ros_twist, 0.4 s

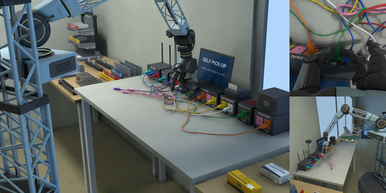R 788 -294 57, 6 -5 -100, 33 94 -3, 10, tips 0 -19 175, 30 95 176, 0 14 177, -30 95 176. Base. Camera -932 -1194 705, 78 53 -33, 55 -83 -4

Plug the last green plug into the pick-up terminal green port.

twist: {linear: {x: -0.009, y: 0.005, z: -0.001}, angular: {x: 0.00, y: 0.00, z: 0.00}}
gripper: {position: 0.000}
thumb: {thumb_x: 0.000, thumb_y: 0.000, thumb_z: 0.000}
index: {index_x: 0.000, index_y: 0.000, index_z: 0.000}
middle: {middle_x: 0.000, middle_y: 0.000, middle_z: 0.000}
ring: {ring_x: 0.000, ring_y: 0.000, ring_z: 0.000}
cmd_vel: {linear: {x: 0.000, y: 0.000}, angular: {z: 0.000}}
